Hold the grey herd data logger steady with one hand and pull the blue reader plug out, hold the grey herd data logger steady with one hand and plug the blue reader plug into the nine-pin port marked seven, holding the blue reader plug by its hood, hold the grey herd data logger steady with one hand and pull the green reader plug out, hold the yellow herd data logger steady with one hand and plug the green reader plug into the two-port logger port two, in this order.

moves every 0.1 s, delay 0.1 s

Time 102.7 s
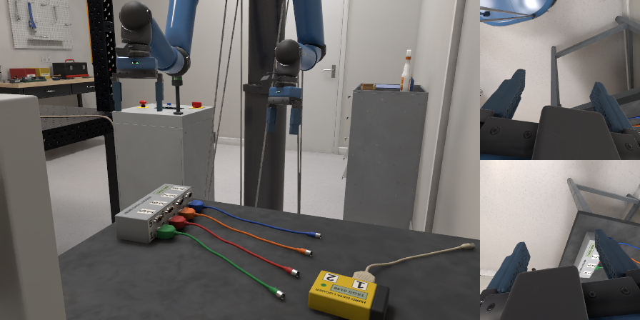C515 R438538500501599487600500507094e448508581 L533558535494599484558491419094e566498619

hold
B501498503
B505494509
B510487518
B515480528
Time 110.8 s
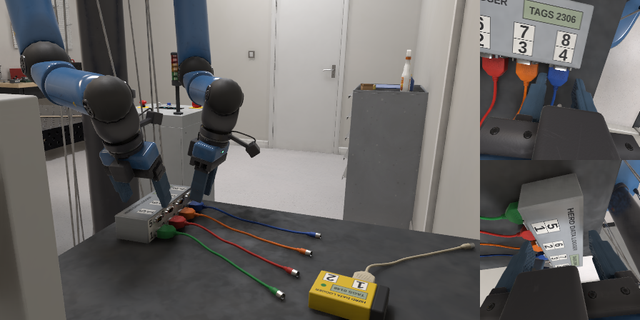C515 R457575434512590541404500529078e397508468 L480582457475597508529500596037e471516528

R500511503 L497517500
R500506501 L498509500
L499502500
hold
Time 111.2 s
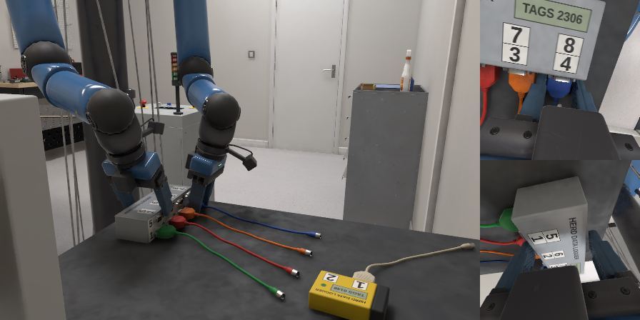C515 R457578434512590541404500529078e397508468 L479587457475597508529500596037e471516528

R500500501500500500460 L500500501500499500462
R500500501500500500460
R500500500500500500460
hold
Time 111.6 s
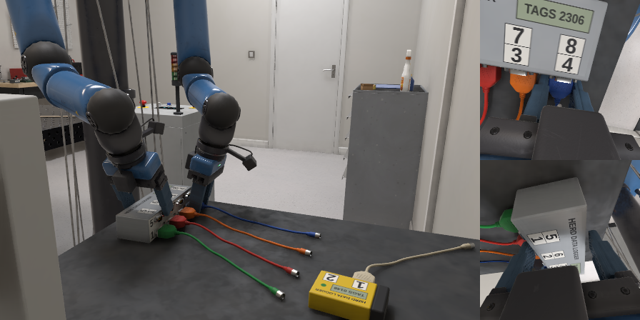C515 R457578435512590541404500529071e397508468 L479587457475597508529500596030e471516528

R500500500500500500460
R499500500500500500490
R499500500500500501490
R499500500500500501490
hold
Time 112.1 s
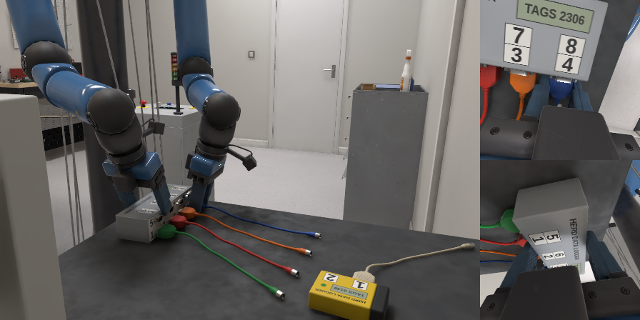C515 R457578434512590541404500529070e398508468 L479587457475597507528500596030e471516528

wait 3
R499504500
R499508500500499500500 L501499500
R498509501500498501500 L502499500
R497509501499497501500 L504499499500501500500
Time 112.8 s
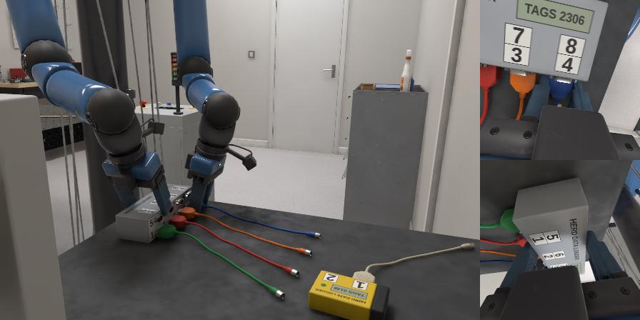C515 R457578435512590541404500529070e398507468 L479587457475597507528500596030e471515528

R496509501499496501500 L506499499
R496509501499495501500 L508499498
L509499498
R497509501499497501500 L511498497
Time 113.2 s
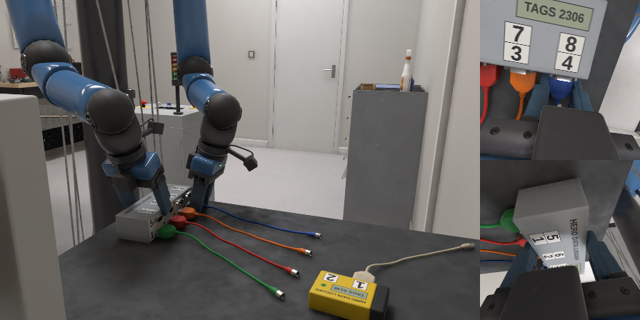C515 R457578434513590541404500528070e398507468 L480587457475597507529501596030e471515527

R498509501499498501500 L513498497
R499509501499500501500 L510498497
R500509500 L505500497
hold
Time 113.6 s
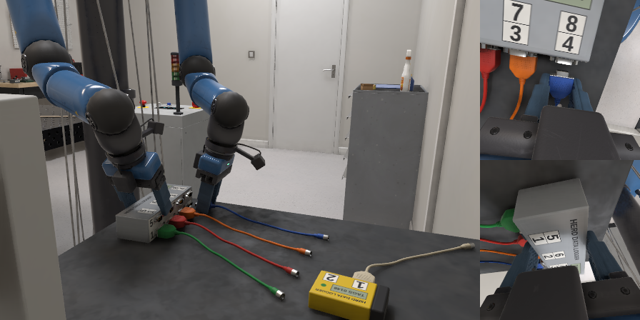C515 R457578434513590541404500528070e398507468 L484586456475597507529500596030e473515526

hold
hold
hold
hold
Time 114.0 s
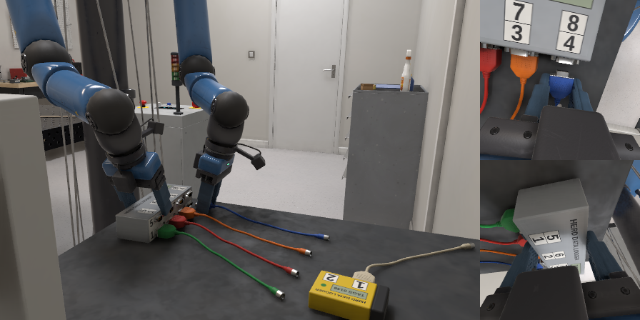C515 R457578434513590541404500528070e398507468 L484586456476597507529500596030e473515526

L501501498
L502501497
hold
hold
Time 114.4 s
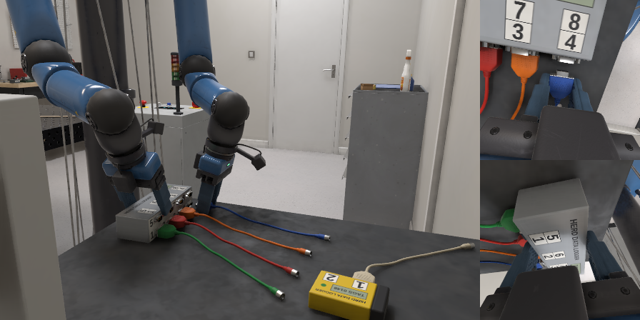C515 R457578434513590541404500528070e398507468 L484586456476597507529500596030e473515525

hold
L500491499
L500483498
L497486489
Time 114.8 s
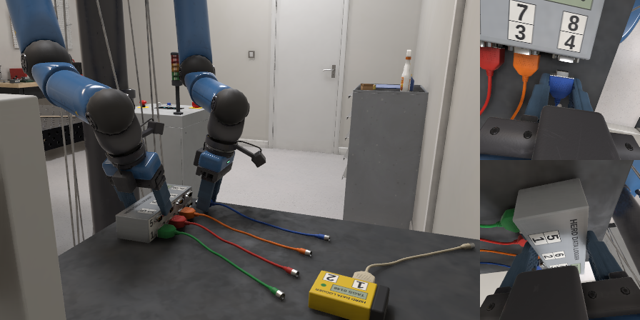C515 R457578434513590541404500528070e398507468 L484583456476597507529500596030e473515526

L494494479
L493498474
L493500475
L493501485
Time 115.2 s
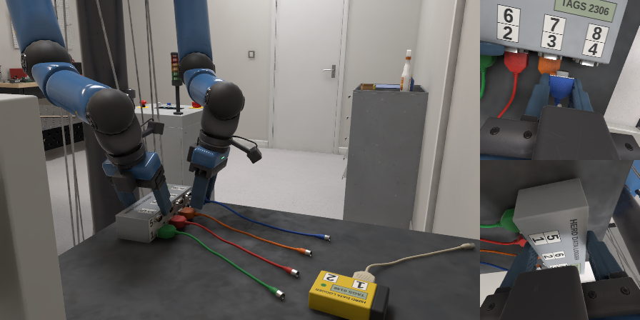C515 R457578434513590541404500528070e398507468 L480581446476597507529500596030e473512518

L494501495
L496501499
hold
hold
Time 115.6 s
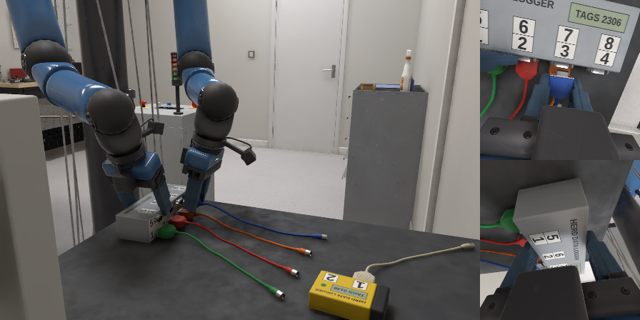C515 R457578434513590541404500528070e398507467 L478581446476597507529500596030e473512517

hold
L500501497
L499501497
hold
L500501498
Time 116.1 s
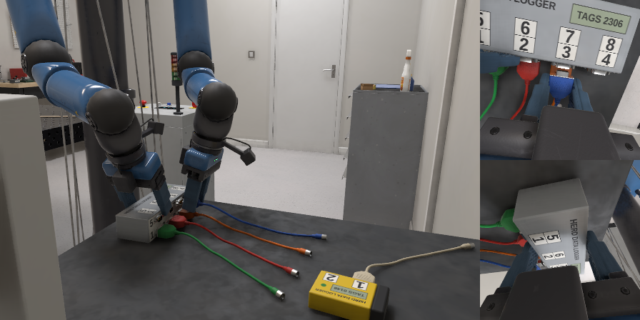C515 R457578434513590541404500528070e398507468 L478581445476597507529500596030e473512517

L499501499
R500509500499501501500 L498501499
L498501500
R501509500 L497501500
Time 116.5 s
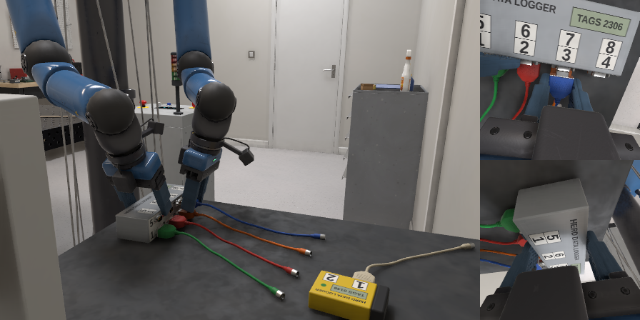C515 R457578434513590541404500528070e398507468 L477581445476597507529500596030e472512517

R501509500499502501500 L496501500501500501500
R502509500499503501500 L496501500
L496501500
hold
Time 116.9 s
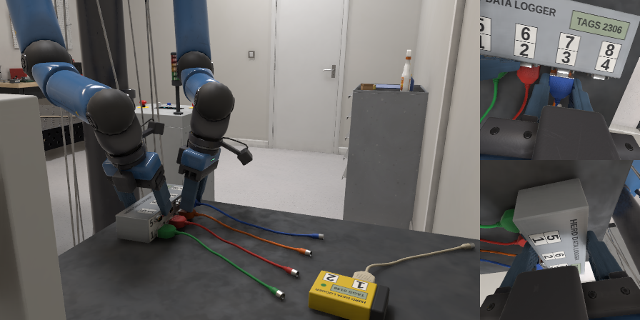C515 R457578434512590541404500529070e398507468 L476581445476597507529500596030e472512518

hold
R503509499499504500500 L495501501
R505509499 L492501503501500502500
R506509499499505500500 L491501504501500503500
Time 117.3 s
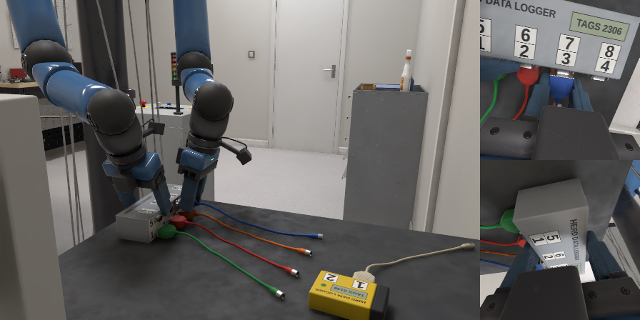C515 R457578434512590541404499529070e398507467 L476581446476597507528500596030e472513518

R506509499499506500500 L491501503
L491501503
L492501503
R504509499499503499500 L495501502
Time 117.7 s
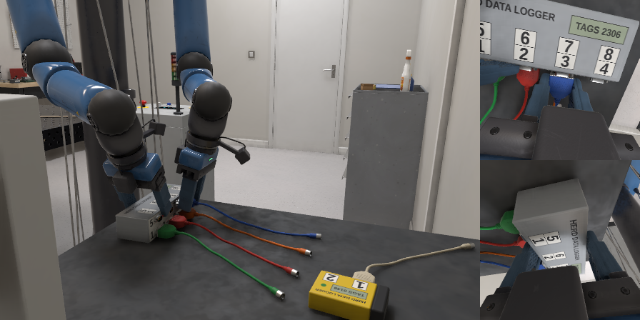C515 R457578434511590542404498529070e399507467 L475581446476597507529500596029e472513519

R502509500498501499500 L499501501501500502500
R501509500498500499500 L501501500501500501500
R500508501 L503501500
L504501500
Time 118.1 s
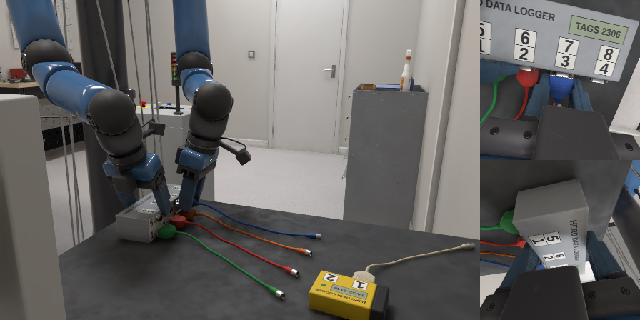C515 R457578434512590541404499529070e398507467 L475581446475597507529500596029e472513518

R500508501499500500500
hold
hold
R500504501500500500510 L502501500500500499510
R500500501500500500508 L501501500500500500508
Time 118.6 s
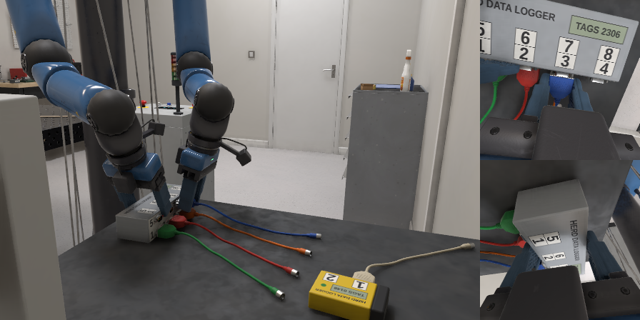C515 R457578434512590541404499529070e398507467 L475581446475596507528500596029e472513518

R500499501
L501500501
R500499500500500500500
hold
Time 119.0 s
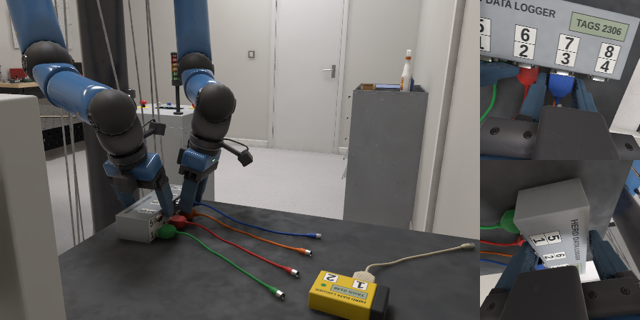C515 R458578434512590542404499529078e398507468 L476581446474596507528500596037e472513518

hold
hold
hold
hold
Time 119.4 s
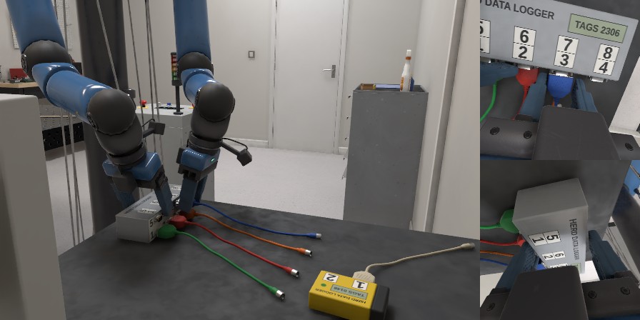C515 R457578434512590542404499529078e398507468 L476581446474596507528500596037e472513519

hold
L499500501
L499499502
hold
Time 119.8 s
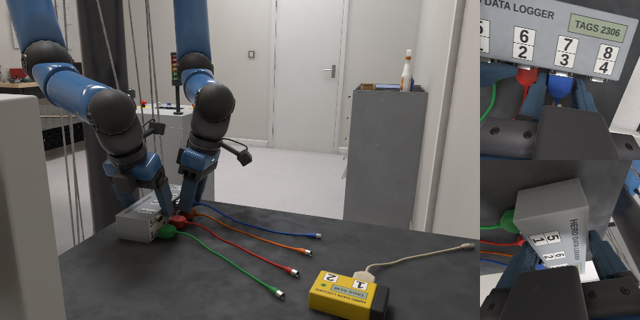C515 R457578434512590542404499529078e398507468 L476581446474596507528500596037e472513519

hold
hold
R499487496 L502488499
R497474492500502501500 L504476499500499500500
R495470488499510507500 L502472499498490499500
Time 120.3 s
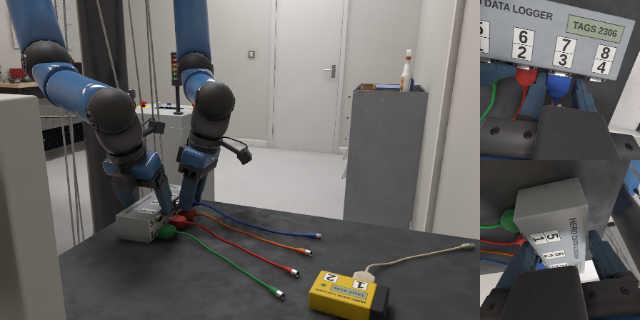C515 R457574433512590541404499529078e397507468 L476577446474596507528501596037e472513519

R494473486497518513460 L497473500497481498540
R494477485496522516500 L492476502496475499500
R494482486495525517500 L490480502496472500500
R496483487494526516500 L489483502495470501500
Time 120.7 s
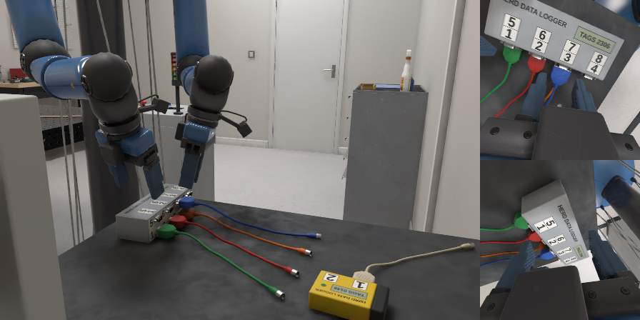C515 R454563427505593535418483555078e399506466 L475566446476597495499505600039e470516528

R498484488493526515500 L489483501495470502500
R503485489492526513500 L489483501495471504500
R507486492490527511500 L490483501494471505500
R513486495489527510500 L490482502494471506500
